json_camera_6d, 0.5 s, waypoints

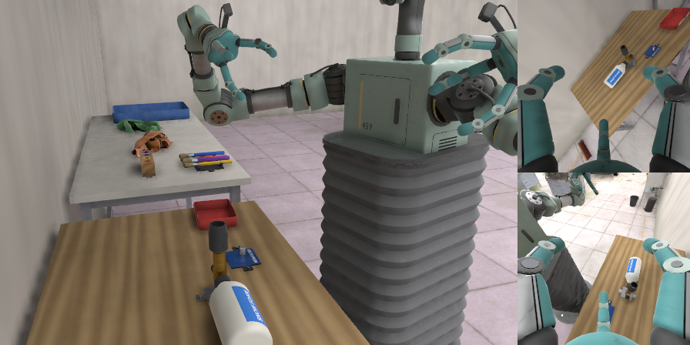R -26 -237 1026, 58 61 -55, -80 57 -21, 124, tips 0 -70 147, 61 35 147, -61 35 147. L 298 -130 721, -85 44 28, 19 -24 95, 123, tips 0 70 147, 60 -35 147, -60 -35 147. Base. Camera 1433, -1 -95 -31
{"right": {"position": [-0.026, -0.237, 1.026], "rotation": [-0.186, -0.554, -0.811, -0.795, 0.570, -0.207], "gripper": 0.124, "thumb": [0.000, -0.070, 0.147], "index": [0.061, 0.035, 0.147], "middle": [-0.061, 0.035, 0.147]}, "left": {"position": [0.298, -0.130, 0.721], "rotation": [-0.486, -0.866, -0.120, 0.192, -0.240, 0.952], "gripper": 0.123, "thumb": [0.000, 0.070, 0.147], "index": [0.060, -0.035, 0.147], "middle": [-0.060, -0.035, 0.147]}, "base": [0.000, 0.000, 0.000]}

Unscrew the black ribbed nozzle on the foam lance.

{"right": {"position": [-0.045, -0.172, 1.005], "rotation": [-0.330, -0.295, -0.897, -0.867, 0.470, 0.165], "gripper": 0.090, "thumb": [0.000, -0.057, 0.147], "index": [0.043, 0.024, 0.147], "middle": [-0.043, 0.024, 0.147]}, "left": {"position": [0.192, -0.038, 0.737], "rotation": [-0.719, -0.694, 0.039, 0.148, -0.098, 0.984], "gripper": 0.089, "thumb": [0.000, 0.057, 0.147], "index": [0.042, -0.024, 0.147], "middle": [-0.042, -0.024, 0.147]}, "base": [0.000, 0.000, 0.000]}
